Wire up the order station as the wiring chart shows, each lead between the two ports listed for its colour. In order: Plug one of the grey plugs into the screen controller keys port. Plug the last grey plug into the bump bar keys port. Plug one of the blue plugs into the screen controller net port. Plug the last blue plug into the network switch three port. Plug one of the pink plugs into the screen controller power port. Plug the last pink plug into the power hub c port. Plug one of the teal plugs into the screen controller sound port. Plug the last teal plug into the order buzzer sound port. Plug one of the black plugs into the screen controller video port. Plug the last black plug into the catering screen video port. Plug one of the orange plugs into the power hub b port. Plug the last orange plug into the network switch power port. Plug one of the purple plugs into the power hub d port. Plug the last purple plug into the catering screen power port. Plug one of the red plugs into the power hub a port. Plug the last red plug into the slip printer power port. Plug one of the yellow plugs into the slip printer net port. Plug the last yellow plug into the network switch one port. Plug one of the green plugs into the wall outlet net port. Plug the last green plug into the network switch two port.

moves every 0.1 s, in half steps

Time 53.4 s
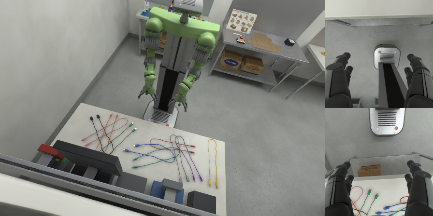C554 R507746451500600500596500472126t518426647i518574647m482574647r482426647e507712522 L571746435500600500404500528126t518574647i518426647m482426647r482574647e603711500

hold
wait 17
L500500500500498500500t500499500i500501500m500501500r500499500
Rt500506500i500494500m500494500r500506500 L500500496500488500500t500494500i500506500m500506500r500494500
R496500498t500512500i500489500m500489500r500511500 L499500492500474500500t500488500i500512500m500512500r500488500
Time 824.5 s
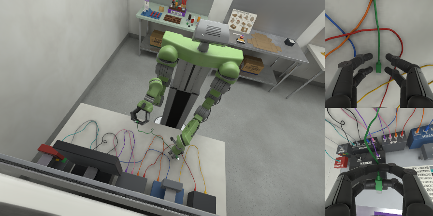C554 R493698362464562430589499454000t518494629i518504631m482511628r482487629e526730436 L566775344501600499582500557029t519522646i518478646m482478646r482522646e610723407

L502516500
hold
hold
hold
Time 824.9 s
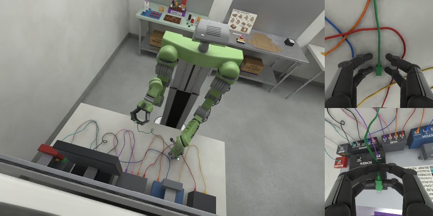C554 R493698362464562430589499454000t518494629i518504631m482511628r482487629e526730436 L566777344500600499582500557029t519522646i518478646m482478646r482522646e610724407

hold
Lt500497500i500503500m500503500r500497500
Lt500496500i500504500m500504500r500496500
Li500504500m500504500r500495500
Lt500496500i500504500m500504500r500495500
Lt500496500i500504500m500504500r500496500
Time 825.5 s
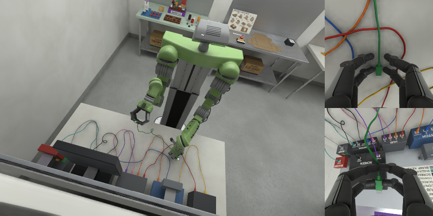C554 R493698362464562430589499454000t518494629i518504631m482511628r482487629e526730436 L566777344500600499582500557020t519518646i518482646m482482646r482518646e610724407

Lt500496500i500504500m500504500r500495500
Lt500496500i500504500m500504500r500495500
Lt500496500i500504500m500504500r500495500
Lt500496500i500504500m500499500r500501500
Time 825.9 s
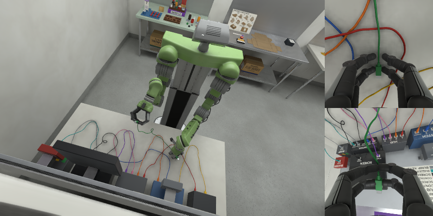C554 R493698362464562430589499454000t518494629i518504631m482511628r482487629e526730436 L566777344500600499582500557010t519513646i518487646m482485647r482514647e610724407

Lt500496501i500504501m500499500r500501500
Lt500496500i500504500
Lt500496500i500505500
L500500502t500495500i500506500
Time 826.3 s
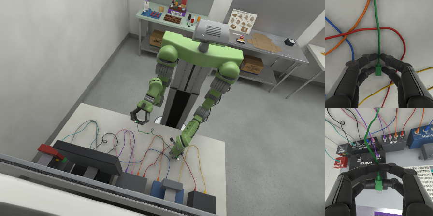C554 R493698362464562430589499454000t518494629i518504631m482511628r482487629e526730436 L566777344500600499582500557002t519508647i518491647m482484647r482515647e610724407

Lt500495500
Lt500494500i500507500
Lt500487494i500518491m500517494r500482493
L502502502t500472482i500539473m500538478r500461477
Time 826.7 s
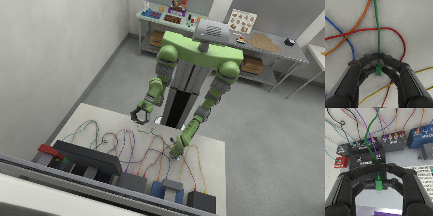C554 R493698362464562430589499454000t518494629i518504631m482511628r482487629e526730436 L566776344500600499582500557000t519508649i518492649m482486646r482513647e610724407

Lt500460468i500552450m500551458r500449457
Ri500466465 Lt500459467i500553448m500551456r500448455
Lr500449455
R504502500502500500500 L502496502t500464471i500550451
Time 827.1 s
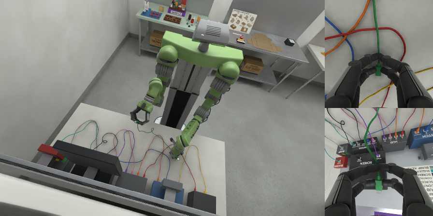C554 R493698362464562430589499454000t518494629i518504631m482511629r482487629e526730436 L566777344500600499582500557000t519503645i518495646m482488646r482511646e610725407

R511512495506498497500 L502490502
R520528486515494494500 L500482500
R533552474525490489500 L502468498
R544570463534488484500e508468499 L503458494498510500500e498492496
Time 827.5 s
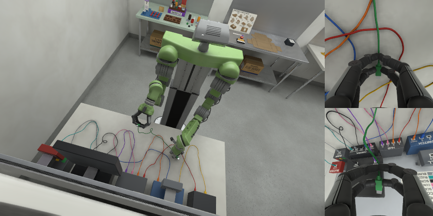C554 R497705359469571436590500457000t518494629i518504631m482511629r482487629e527728435 L566773344500600499582500557000t519503645i518494647m482488646r482511646e610723407

R553582458540486482500 L504460484496536500500i500551450
R555586456544486483500 L507466475494560497500
R555588454544486483500 L510472469492570497500
R553584454544484483500 L508472467492572497500
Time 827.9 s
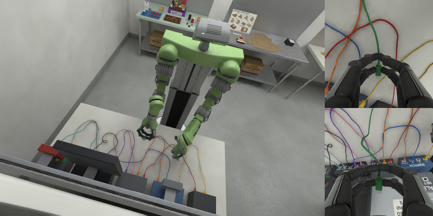C554 R509724350485590460594501466000t518494629i518504631m482511629r482487629e528720430 L568766339500600495597501524000t519503645i518494647m482488646r482511646e610720404

R551582455542484485500 L510474469492568499500
R547574461538486488500 L509476473492560499500
R535552472527490493500 L506484483494542499500
R522530484515494496500 L503490490496526500500
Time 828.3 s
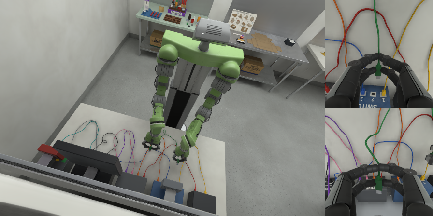C554 R518740342495599486597501475000t518494629i518504631m482511628r482487629e528715419 L569762333498600490598500481000t519503645i518494647m482488646r482511646e610717403

R509512495506498497500
hold
hold
hold
